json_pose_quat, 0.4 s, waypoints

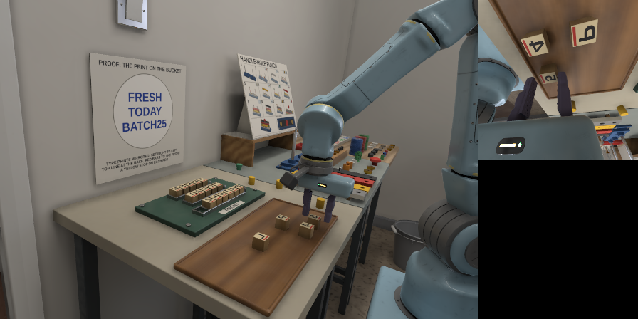R 335 83 39, 0 0 -100, 100 0 0, 35. Camera 170 663 291, 50 -83 -25, -84 -53 8
{"arm": {"position": [0.335, 0.083, 0.039], "rotation": [0.002, 0.707, 0.708, -0.001], "gripper": 0.035}}

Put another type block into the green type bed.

{"arm": {"position": [0.333, 0.083, 0.030]}}
